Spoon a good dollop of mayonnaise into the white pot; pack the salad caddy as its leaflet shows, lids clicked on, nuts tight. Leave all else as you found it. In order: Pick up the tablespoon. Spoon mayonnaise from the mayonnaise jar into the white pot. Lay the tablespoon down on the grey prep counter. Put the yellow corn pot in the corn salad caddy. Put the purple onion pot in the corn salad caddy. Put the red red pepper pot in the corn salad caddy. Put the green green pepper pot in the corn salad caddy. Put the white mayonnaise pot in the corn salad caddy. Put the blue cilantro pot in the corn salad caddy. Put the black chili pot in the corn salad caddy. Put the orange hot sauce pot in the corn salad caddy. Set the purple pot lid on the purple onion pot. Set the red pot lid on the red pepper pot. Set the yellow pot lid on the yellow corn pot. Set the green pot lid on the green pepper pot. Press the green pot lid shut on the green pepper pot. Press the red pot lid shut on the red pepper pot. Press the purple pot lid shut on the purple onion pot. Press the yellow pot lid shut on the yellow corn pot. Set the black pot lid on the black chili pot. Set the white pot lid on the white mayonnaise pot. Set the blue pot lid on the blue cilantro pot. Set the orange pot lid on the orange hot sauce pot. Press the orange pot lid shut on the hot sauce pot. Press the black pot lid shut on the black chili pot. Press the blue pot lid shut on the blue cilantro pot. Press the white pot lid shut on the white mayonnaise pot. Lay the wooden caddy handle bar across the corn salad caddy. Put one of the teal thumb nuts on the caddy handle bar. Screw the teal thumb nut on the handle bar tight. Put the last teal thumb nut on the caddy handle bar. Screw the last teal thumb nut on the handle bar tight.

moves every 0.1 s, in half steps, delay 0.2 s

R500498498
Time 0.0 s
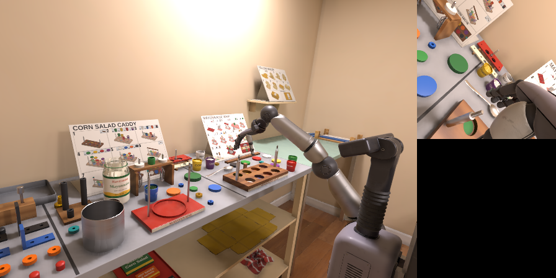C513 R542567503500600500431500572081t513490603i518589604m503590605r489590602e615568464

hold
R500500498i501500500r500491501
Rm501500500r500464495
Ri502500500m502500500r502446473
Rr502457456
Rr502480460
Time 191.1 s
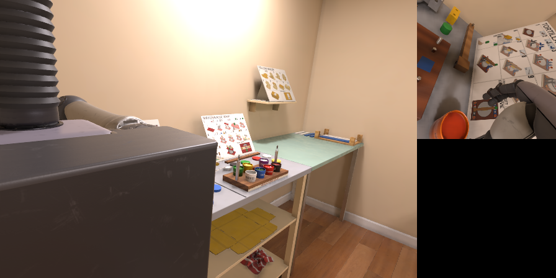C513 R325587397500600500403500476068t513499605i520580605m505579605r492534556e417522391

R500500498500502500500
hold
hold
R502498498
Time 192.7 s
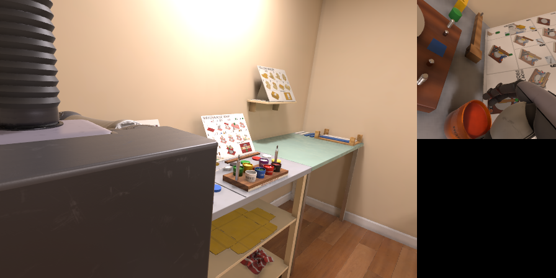C513 R326600397500600501403500476068t513499605i520580605m505579605r492534556e416531390

R500500498
hold
hold
hold
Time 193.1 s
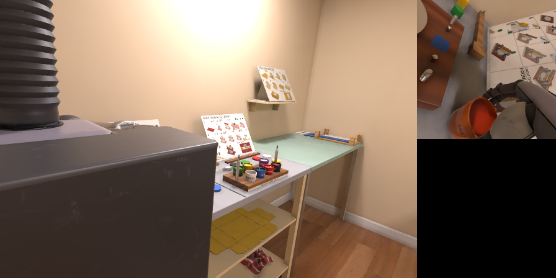C513 R325601397500600501403500476068t513499605i520580605m505579605r492534556e416532390

Rt500503500i500496500m500495500
hold
Ri500496500m500495500
Rt500502500i500496500m500495500
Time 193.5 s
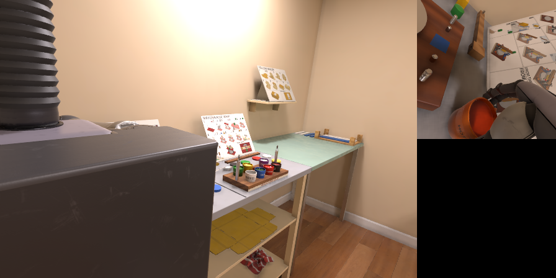C513 R325601397500600501403500476062t513501605i520577605m505576605r492534556e416532390

Rt499503500i500496500m500495500
Ri500496500m500495500
Ri500496500m500495500
Rt500502500i500495500m500495500
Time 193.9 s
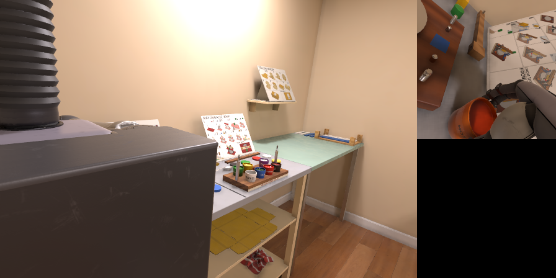C513 R325601397500600501403500476056t513503605i520573605m505571605r492534556e416532390

Rt500502500i500495500m500495500
Rt500498500i500495500m500500499
Ri500495500m500501500
Rt500501500i500499500m500498500
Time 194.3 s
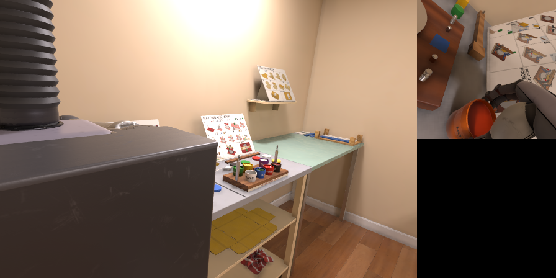C513 R325601397500600501403500476050t512504605i520567606m505567606r492534556e416532390

Rt501509500i500498500m500495500r500500499
Rt501515499i499496499m500492498r500500497
R502486498t501515499i499494499
R502462498t501515499i499492499m500492498
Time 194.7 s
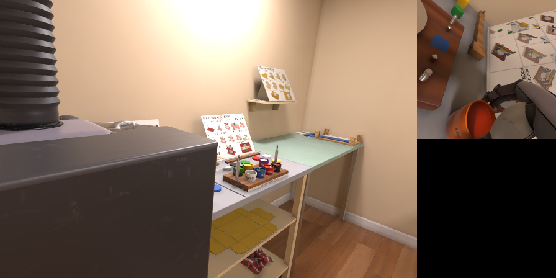C513 R325601397500600501403500476049t513504605i520566606m505566605r492534555e416532390

R502428498r500500498
R502394500t500514499r500500498
R510374502500498500500r500500498
R526366508500492500500
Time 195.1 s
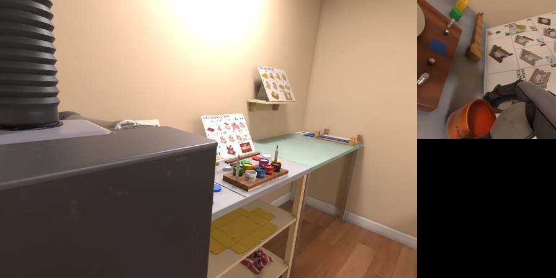C513 R325595397500600501403500476047t513506605i520565605m505565605r492534552e417525391

R552378516500482500500r500500498e558424544
R584404528498472500500
R608436538498464500500
R624464546500458500500r500501498
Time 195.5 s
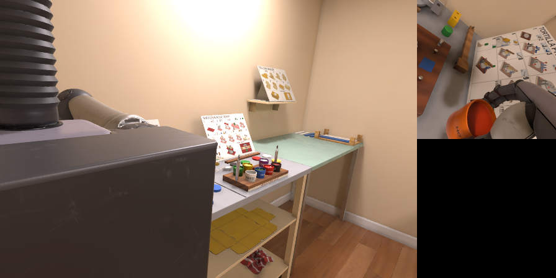C513 R330575399500600501404500471047t513506605i520565605m505565605r492534550e425512397

R632486548500456500500
R636498548500454500500
R636500548500454500500
R638502548500454500500r500501499
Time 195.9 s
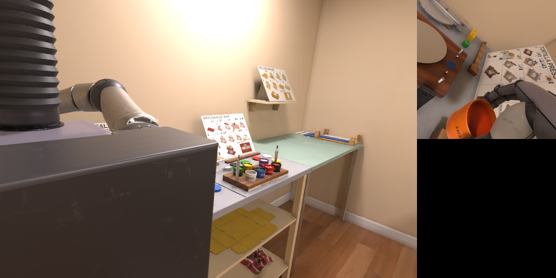C513 R349569406500600501413500450046t513506605i520565605m505565605r492535548e442509408

R638502548500454498500
R636504548500454498500
R636504548500454498500
R636504548498454498500
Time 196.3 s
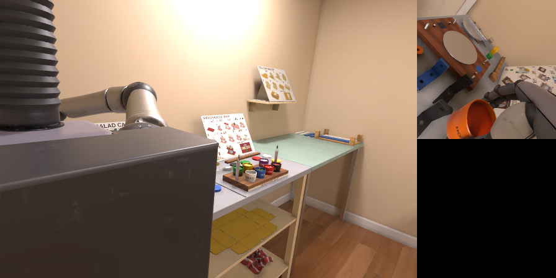C513 R371570414499600501428500430046t513506605i520565605m505565605r492536547e458511415

R636504548498452498500e582522512
R636504548500452498500e578520508
R636504548500454498500e574518504
R636504548500454498500e570516500
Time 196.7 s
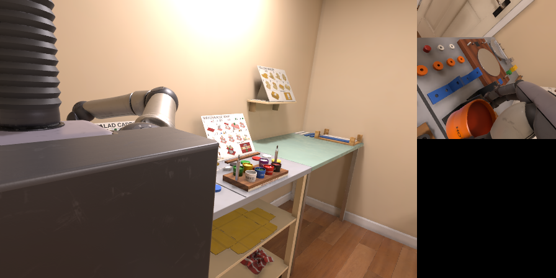C513 R393570422499600500448500414046t513506605i520565605m505565605r492536547e472514417

R636504548500454498500
R636504548500454498500
R634508548500454498500
R630516546500456498500
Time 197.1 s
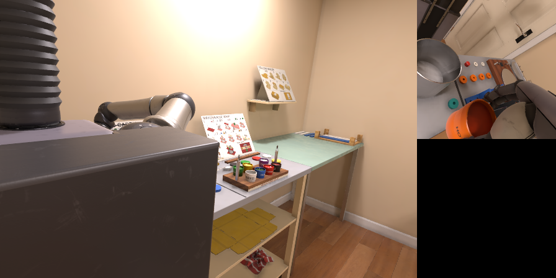C513 R415571430499600500472500404046t513506605i520565605m505565605r492536547e483516417

R606530536500464498500
R570546524500476498500
R534546510
R512532502
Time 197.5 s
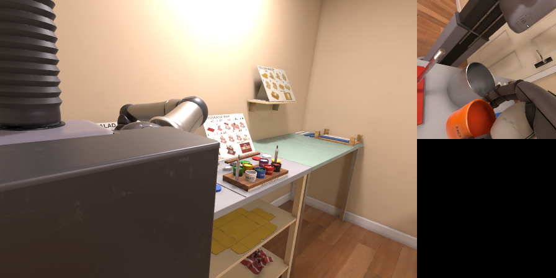C513 R435575437499600500495500400046t513506605i520565605m505565605r492536547e490518416

hold
hold
hold
R500498498
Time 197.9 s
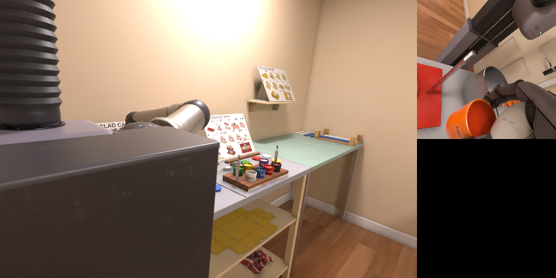C513 R437579438500600500497500400046t513506605i520565605m505565605r492536547e490520416

hold
hold
R500498498
R502498498t499514499i500493499r500501500
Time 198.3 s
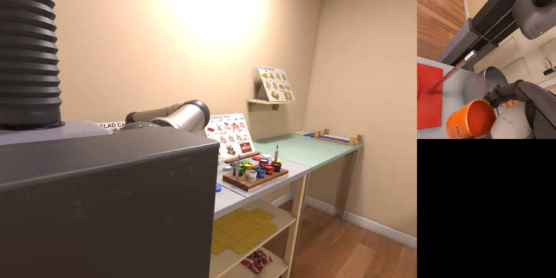C513 R437579438500600500497500400046t513506605i520565605m505565605r492536547e490520416

hold
hold
hold
hold
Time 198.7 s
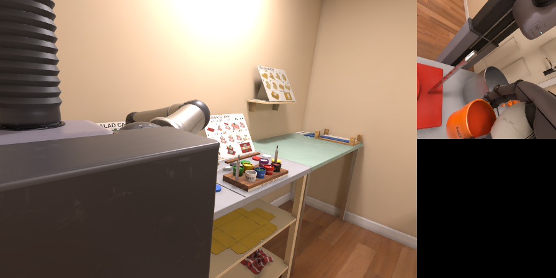C513 R437579438500600500497500400046t512506605i520565605m505565605r492536547e490520416

B500498500
B500494500
R500498498 B500488500
Rt502514499 B500482500
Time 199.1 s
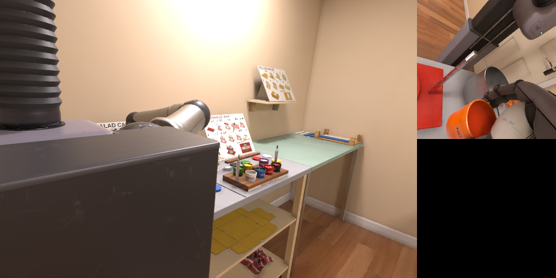C513 R437579438500600500497500400046t511506604i520565605m506565605r492536547e491520417

B500476500
B500470500
B500464500
B500459499
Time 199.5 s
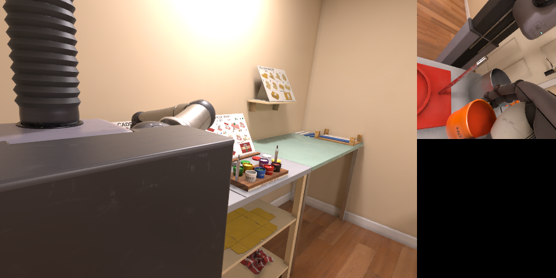C513 R443579444500600500497500400046t512506604i520565605m506565605r492536547e498520423

B500454499
B500449500
B500444500
R500498498 B500440500
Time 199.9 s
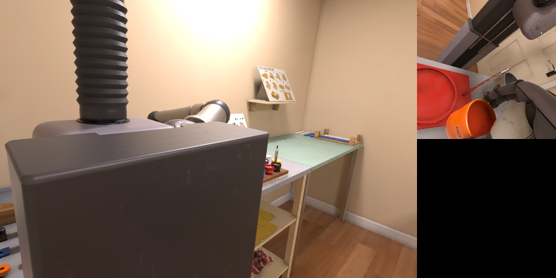C513 R456579456500600500497500400046t512506604i520565605m506565605r492536547e511520437

B500436499
B500433499
B499431499
B499429500
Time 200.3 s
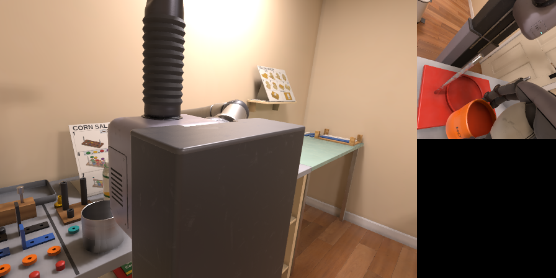C513 R475579475500600500497500400046t512506604i520565605m506565605r492536547e531520455

B500427500
B500425500
B500424499
B500424499
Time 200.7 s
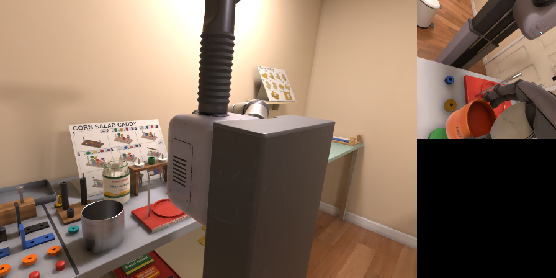C513 R497579496500600500497500400046t512506604i520565605m506565605r492536547e553520477

B500425499
B500426500
B500427500
B500429500
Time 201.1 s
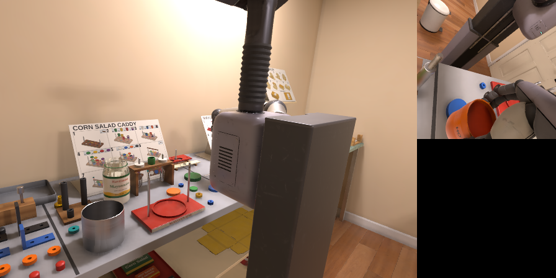C513 R521579518500600500497500400046t512506604i520565605m506565605r492536547e576520499

B500431499
B500434499
B500437500
B500442500
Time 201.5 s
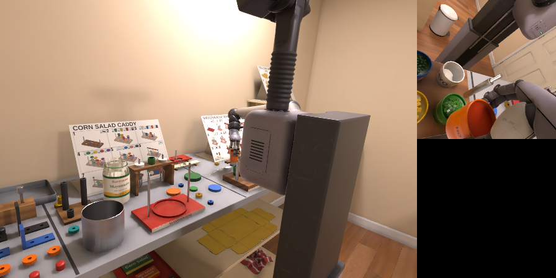C513 R543579539500600500497500400046t512506604i520565605m506565605r492536547e598520519

B500446500
B500450499
B500455500
B500460500
